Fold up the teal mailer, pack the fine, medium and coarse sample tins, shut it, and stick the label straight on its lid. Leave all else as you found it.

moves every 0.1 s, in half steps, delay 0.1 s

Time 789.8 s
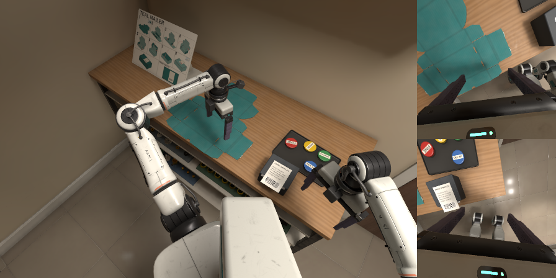C557 R592679306500600500551500414128e600624233 L513693394500600500551500414128e449635356

hold
R500494500 L500494500
R500482500e500482500 L500482500e500482500
R500466500e500464500 L500466500e500464500
R500454500e500456500 L500454500e500456500
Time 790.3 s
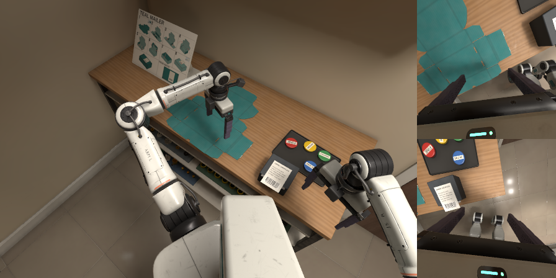C557 R592675306500600500551500414128e600619233 L513689394500600500551500414128e449631356

R500448500e498456500 L500448500e502454500
R500454500e498456500 L500454500e500456500
R500458500e498458500 L500458500e500458500
R500462500e500460500 L500462500e500462500
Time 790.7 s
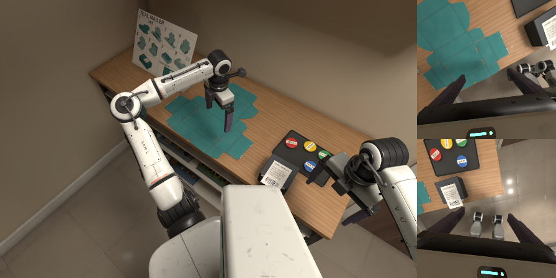C557 R592664306500600500551500414128e600610233 L513678394500600500551500414128e449621356

R500470500e502464500 L500470500e498464500
R500484500e504476500 L500484500e498476502
hold
hold
